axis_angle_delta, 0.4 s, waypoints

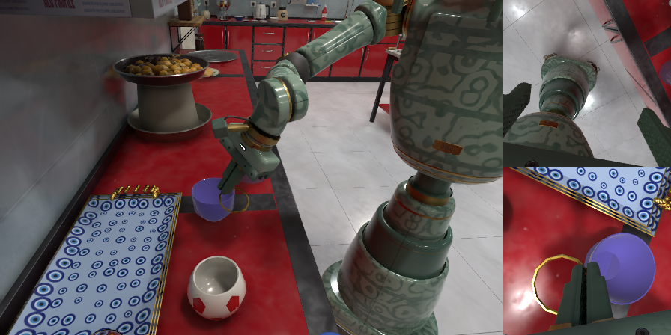R 602 -311 128, 28 -37 -89, -18 -93 32, 3. L 406 -71 455, 0 0 -100, 0 -100 0, 110. Camera 928 15 475, -65 -52 -55, -64 77 3

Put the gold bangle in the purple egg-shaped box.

right position: -1.7 -8.6 0.0; rotation: -0.81 0.24 0.54 12.2; gripper: 0.0
left position: 0.0 0.0 0.0
